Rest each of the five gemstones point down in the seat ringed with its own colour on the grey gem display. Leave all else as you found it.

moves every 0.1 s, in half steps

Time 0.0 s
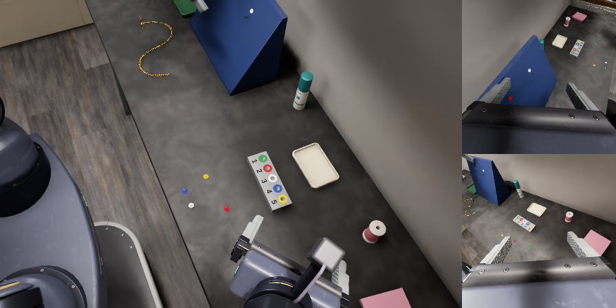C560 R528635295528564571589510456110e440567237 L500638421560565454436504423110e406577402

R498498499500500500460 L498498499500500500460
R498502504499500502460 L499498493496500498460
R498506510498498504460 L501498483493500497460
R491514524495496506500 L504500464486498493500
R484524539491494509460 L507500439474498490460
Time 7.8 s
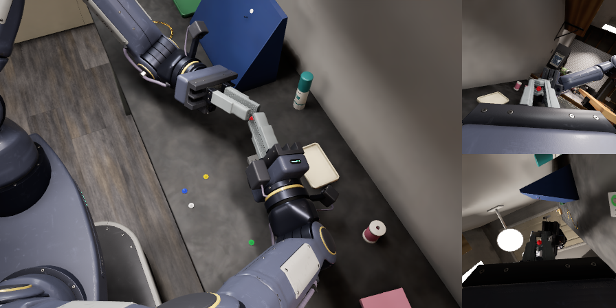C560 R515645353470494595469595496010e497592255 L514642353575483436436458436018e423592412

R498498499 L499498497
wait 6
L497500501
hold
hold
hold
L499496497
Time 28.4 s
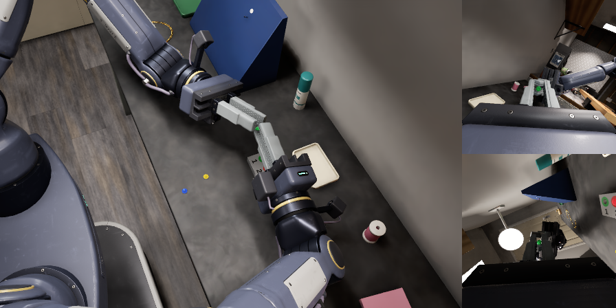C560 R517645348470495595469595496009e497592252 L516642348575483436436458435017e423601419

hold
L498498499500500500491
hold
hold
hold
hold
hold
R497498501500500500510
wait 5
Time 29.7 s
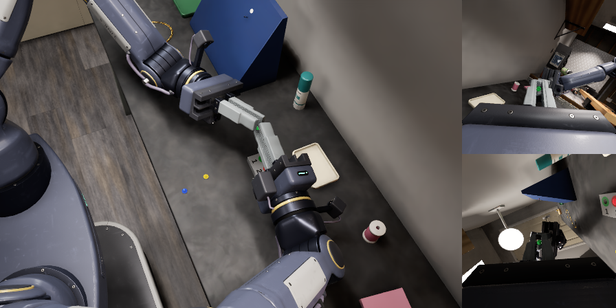C560 R517645348470495595469595496009e497592252 L516642348575483437436458435009e423601419

hold
hold
R501500498499498497500 L497500501502500501500
R503500495497496492500 L495500502505502503500
R502504490495492482500 L493500506511504505500
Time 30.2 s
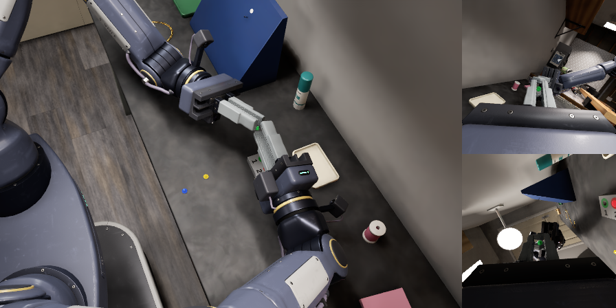C560 R518645348468496595472596495019e497592252 L516642348575485436436459435009e422600419

R502506486491488472500 L491500509517506506500
R500510482489484464500 L491502509523510509500
R492512480487480458500 L491504509525510512500
R483514481484480455500 L493506510529510514500
R475516482483480456500 L497508507529510514500
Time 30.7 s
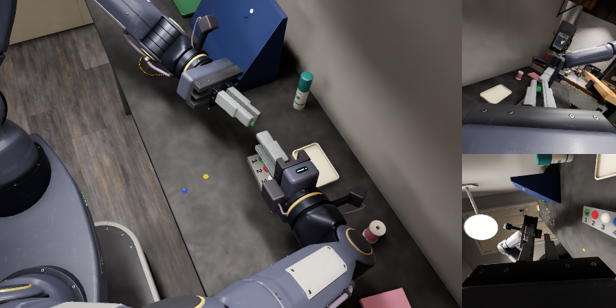C560 R517648343457519588507598482019e493588254 L514643350570506429434467432009e416590414

R466518484485480457500 L499510506527510513500
R461522484484480455500 L502514505527510513500
R456524486484480455500 L503516504530510512500
R452524488484478455500 L504516502530510512500
R450526489484478455500 L506518501529510514500
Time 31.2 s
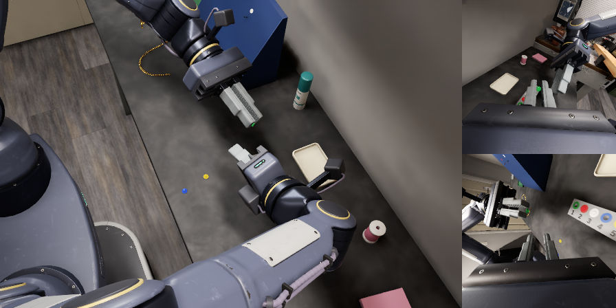C560 R506654340456550575550583474019e484579254 L515647352561533428431477431009e416583405

R450526489486480456500 L509520500527510513500
R449528491486480456500 L510520498529510514500
R451530492484480455500 L508522497529510514500
R452532493484480455500 L508524497530510512500
R454532494484480455500 L508528497528510511500
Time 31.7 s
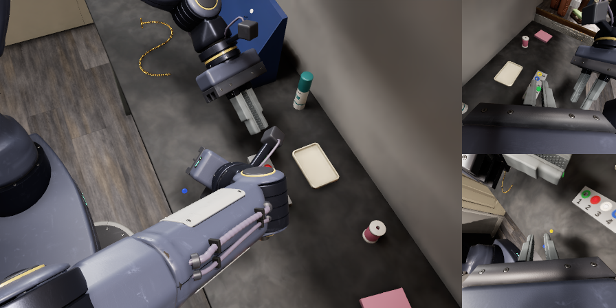C560 R494662337470575558583551477019e471572254 L518653352549558434427486433009e422579396

R458534495484480455500 L510528498529510514500
R464536496483480456500 L508528497529510514500
R470536497485480457500 L509530495530510512500
R479532499486482460500 L507532494528510511500
R487528498489486468500 L506532496528510511500
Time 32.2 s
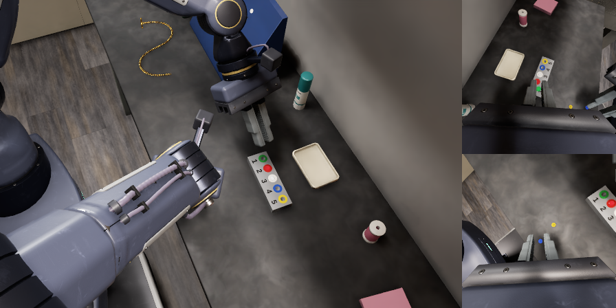C560 R485672337494590543599511490019e464568258 L521662351535578449422494438009e431579385

R494518499492490479500 L505534498529510514500
R496508498497494488500 L504532495527508513500
R498502499 L503532495525508512500
L501526498521508508500
L498518499514506504500
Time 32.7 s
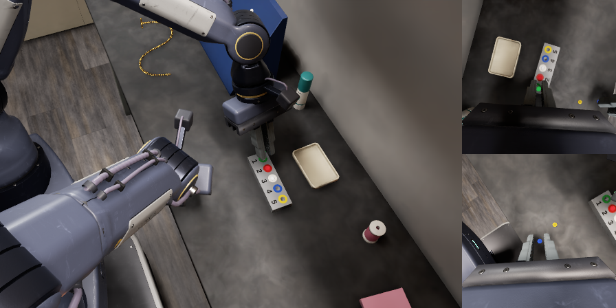C560 R484675337502592540600500495019e462567260 L522671350522591466417500444009e440580374

L497508501507502503500
hold
hold
L498498499
hold
R498504499 L498502499
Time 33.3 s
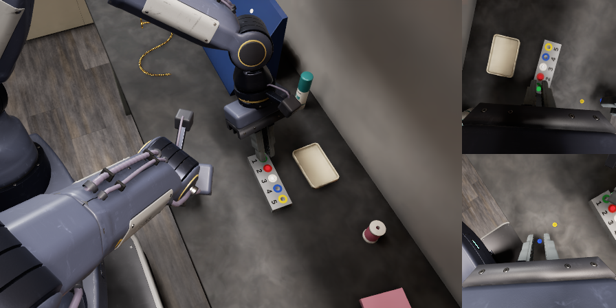C560 R484675337502592540600500495019e462567260 L522672350520593469416500445009e441581373

R497514501 L500510500
R497520501 L501516498
R498518499 L501516498
R498512499 L498512499
R498510499 L498508499
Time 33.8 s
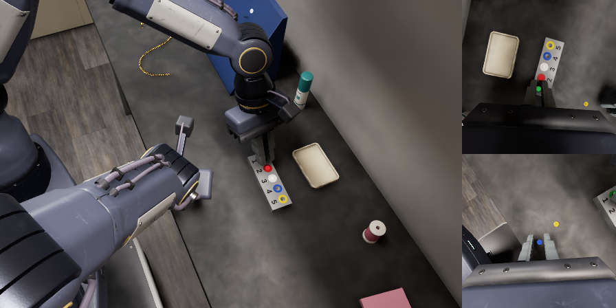C560 R484679337502592540600500495019e465568263 L522676350520593469417500445009e442582373

R498506499
hold
R498502499498500499490 L498498499500500500508
hold
hold
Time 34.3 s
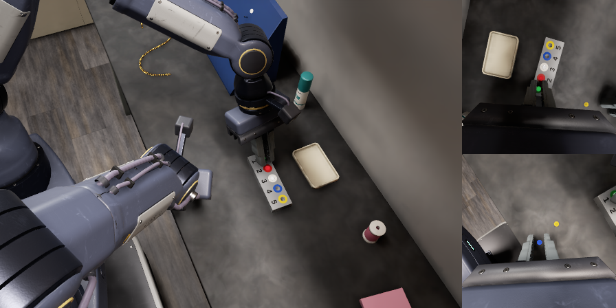C560 R484680337502592539600500495013e465568264 L522676350520593469417500445016e443582373

hold
hold
L499500502
L499496502498500499500
L498492499496498498500
L497484501491496496500
